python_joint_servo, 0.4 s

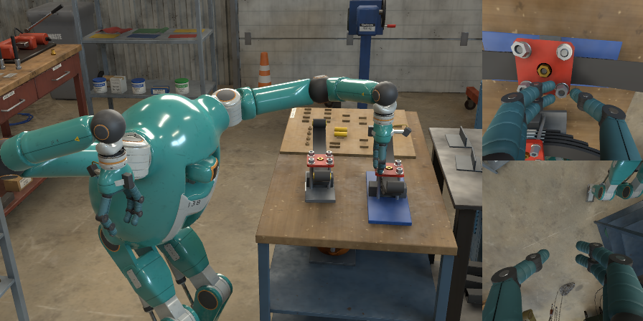R joints 115 136 -63 122 121 -108 -71, 267 -460 233, 0 0 -100, 0 100 0, 40, tips 0 -29 145, 12 28 146, -12 28 146. L joints 105 71 -61 78 -87 102 -34, 590 318 125, 0 0 -100, 40 -92 0, 22, tips 0 20 145, 12 -19 147, -12 -19 146. Torso joints 384. Base. Camera 1116 -1247 886, -50 76 -41, 84 54 -4
right.servo_j([2.005, 2.369, -1.103, 2.133, 2.110, -1.879, -1.231])
right.gripper.move(0.040)
right.move_thumb(0.000, -0.029, 0.145)
right.move_index(0.012, 0.028, 0.146)
right.move_middle(-0.012, 0.028, 0.146)
left.servo_j([1.840, 1.235, -1.065, 1.359, -1.516, 1.772, -0.596])
left.gripper.move(0.022)
left.move_thumb(0.000, 0.020, 0.145)
left.move_index(0.012, -0.019, 0.147)
left.move_middle(-0.012, -0.019, 0.146)
torso.move(0.384)
base.move(0.000, 0.000, 0.000)

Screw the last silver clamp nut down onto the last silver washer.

right.gripper.move(0.041)
right.move_middle(-0.012, 0.027, 0.146)
left.servo_j([1.838, 1.235, -1.062, 1.349, -1.516, 1.773, 0.344])
left.move_thumb(0.000, 0.019, 0.145)
